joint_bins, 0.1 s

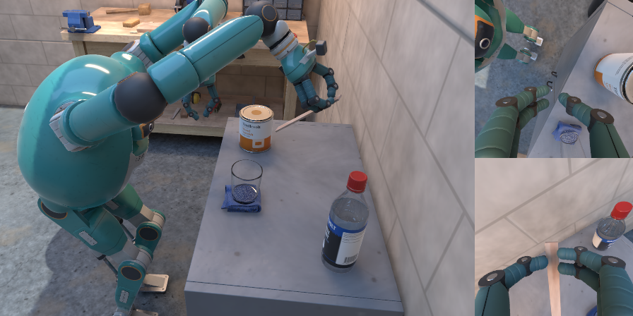R joints 144 65 -87 79 -99 80 -15, 686 -221 304, 70 -12 -70, -39 -89 -24, 12, tips 0 -17 130, 12 12 131, -12 12 130. L joints 147 43 -80 106 -56 87 115, 351 -36 155, -1 -1 -100, 94 35 -1, 13, tips 0 16 146, 12 -15 146, -12 -15 147. Torso joints 392. Camera 554 -989 683, -8 81 -58, 99 10 1

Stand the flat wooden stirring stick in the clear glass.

130 138 128 147 121 127 127 0 128 128 128 128 128 128 128 128 128 128 128 128 128 128 128 128 27 128 128 128 128 128 128 128 128 128 128
